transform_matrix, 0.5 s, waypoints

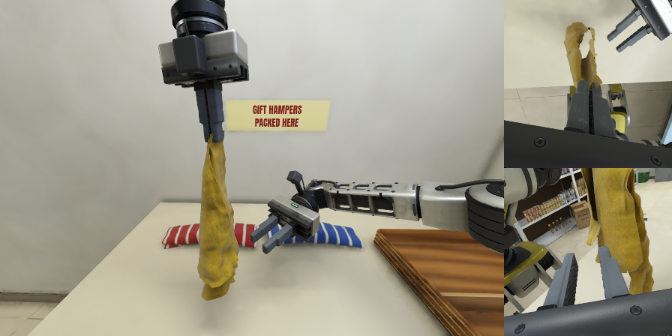R 398 -20 196, -64 75 -14, 76 65 -1, 25. L 397 59 407, -5 -5 -100, -27 -96 6, 2. Base. Head 0 20. Camera 133 0 448, 94 0 -34, 0 -100 0
right matrix: -0.085 0.762 -0.642 0.398 0.109 0.648 0.754 -0.020 0.990 -0.006 -0.138 0.196; gripper: 0.025
left matrix: 0.960 -0.274 -0.052 0.397 -0.276 -0.960 -0.051 0.059 -0.036 0.063 -0.997 0.407; gripper: 0.002
base: 0.000 0.000 0.000
head: -0.001 0.351

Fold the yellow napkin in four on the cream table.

right matrix: -0.087 0.762 -0.641 0.370 0.110 0.647 0.755 0.012 0.990 -0.005 -0.140 0.184
left matrix: 0.960 -0.275 -0.052 0.397 -0.277 -0.959 -0.051 0.059 -0.036 0.063 -0.997 0.407; gripper: 0.000
head: -0.001 0.356
